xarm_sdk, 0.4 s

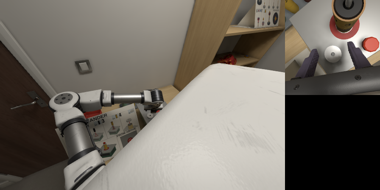R 474 -428 188, 30 -31 -90, -73 -69 -1, 62. Base. Camera 227 -62 705, 51 -56 -66, -74 -67 0
arm.set_servo_cartesian([474.4, -427.7, 188.0, -179.4, -25.4, -46.8])
arm.set_gripper_position(479)
base.move(0.0, 0.0, 0.0)

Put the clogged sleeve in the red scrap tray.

arm.set_servo_cartesian([487.0, -488.4, 245.9, -179.9, -15.0, -60.7])
arm.set_gripper_position(456)
base.move(0.0, -0.1, 0.0)
